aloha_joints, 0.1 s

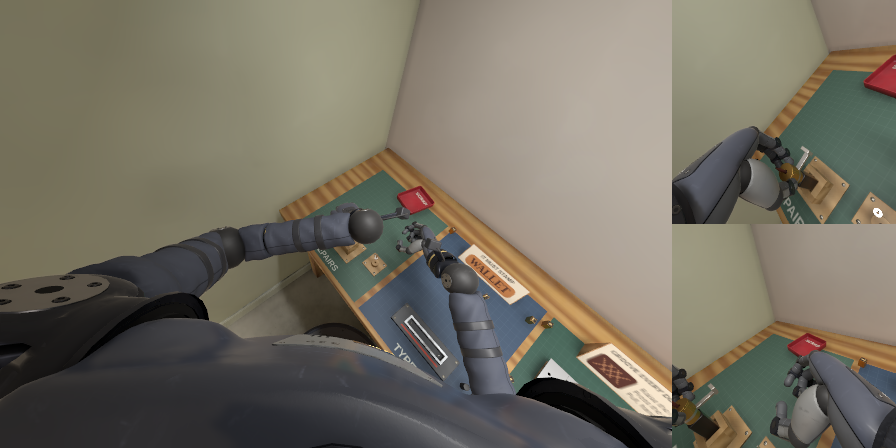R joints -14 16 -12 114 24 -41 47, 460 -113 119, 23 69 -68, 95 -31 0, 11, tips 17 28 107, 18 66 108, 6 43 74, -10 40 66, -22 39 60. L joints 36 15 -70 107 2 -109 95, 451 39 140, 0 0 -100, -87 -49 0, 16, tips 16 -30 124, 25 -61 125, 6 -61 125, -10 -43 56, -22 -42 51. Torso joints 859. Base. Head 12 60. Camera 116 14 734, 49 10 -86, 21 -98 0
[0.625, 0.270, -1.228, 1.866, 0.028, -1.905, 1.650, 0.16, 0.016, -0.030, 0.124, 0.025, -0.061, 0.125, 0.006, -0.061, 0.125, -0.010, -0.043, 0.056, -0.022, -0.042, 0.051, -0.236, 0.272, -0.202, 1.983, 0.416, -0.710, 0.813, 0.12, 0.017, 0.028, 0.107, 0.018, 0.066, 0.108, 0.006, 0.043, 0.074, -0.010, 0.040, 0.066, -0.022, 0.039, 0.060, 0.859, 0.000, 0.000, 0.000, 0.207, 1.042]

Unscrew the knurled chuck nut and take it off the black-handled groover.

[0.625, 0.271, -1.227, 1.870, 0.031, -1.912, 1.647, 0.01, 0.018, -0.048, 0.118, 0.022, -0.050, 0.121, 0.006, -0.051, 0.120, -0.010, -0.043, 0.056, -0.021, -0.041, 0.051, -0.237, 0.271, -0.202, 1.985, 0.414, -0.711, 0.813, 0.12, 0.017, 0.028, 0.107, 0.017, 0.065, 0.108, 0.006, 0.043, 0.075, -0.010, 0.040, 0.065, -0.021, 0.039, 0.060, 0.859, 0.000, 0.000, 0.000, 0.207, 1.042]
